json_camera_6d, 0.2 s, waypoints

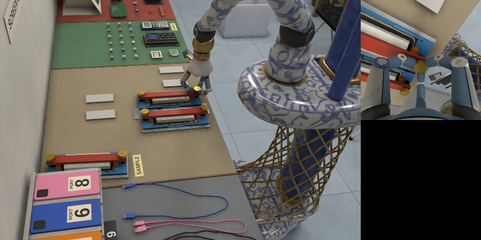R 64 -108 1414, -7 75 65, 99 -3 13, 21, tips 0 -19 132, 16 9 133, -16 9 132. Base. Camera 892, 7 -75 -66
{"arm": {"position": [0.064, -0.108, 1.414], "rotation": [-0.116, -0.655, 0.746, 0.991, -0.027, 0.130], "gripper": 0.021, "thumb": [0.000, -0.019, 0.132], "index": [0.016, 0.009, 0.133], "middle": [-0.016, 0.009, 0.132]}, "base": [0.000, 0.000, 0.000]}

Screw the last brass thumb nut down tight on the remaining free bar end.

{"arm": {"position": [0.063, -0.108, 1.413], "rotation": [0.048, -0.655, 0.754, 0.997, 0.081, 0.008], "gripper": 0.023, "thumb": [0.000, -0.020, 0.132], "index": [0.016, 0.009, 0.132], "middle": [-0.017, 0.009, 0.132]}, "base": [0.000, 0.000, 0.000]}
